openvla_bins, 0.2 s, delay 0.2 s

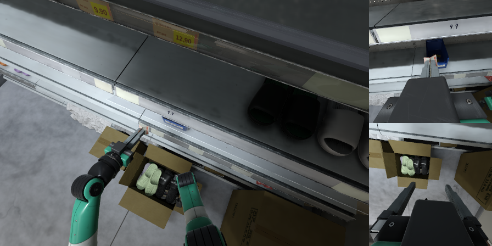R 6 295 819, 0 36 93, 91 38 -14, 80. L -166 34 625, 38 -57 73, 90 40 -16, 3. Base. Camera 1784, 0 -36 -93

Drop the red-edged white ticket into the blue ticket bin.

127 134 143 128 128 128 255 128 134 142 128 128 128 11 128 128 128
